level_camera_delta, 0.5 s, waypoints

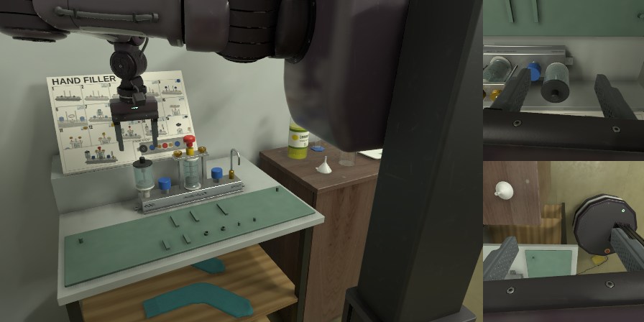R 427 168 1001, 0 100 -1, 54 0 -84, 110. L -272 289 807, -3 100 7, -93 0 -37, 75. Camera 531, 0 39 92, 100 -1 0

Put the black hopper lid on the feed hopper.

R500500501500500500500 L505501484492500497535
